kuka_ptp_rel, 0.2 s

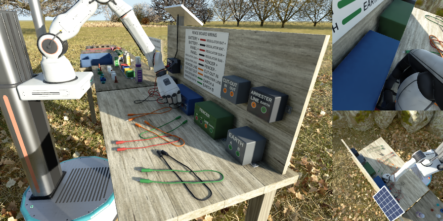R joints -8 42 106 121 -30 -22, 696 22 30, 27 26 -93, 29 -94 -18, 0, tips 22 54 155, 26 78 158, 9 64 89, -14 61 79, -31 60 72. Torso joints 591. Base. Camera 548 -1085 495, 7 91 -42, 100 -7 0

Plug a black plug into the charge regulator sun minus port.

PTP_REL {A1 -0.12, A2 0.19, A3 -0.44, A4 0.56, A5 -0.19, A6 -0.41}
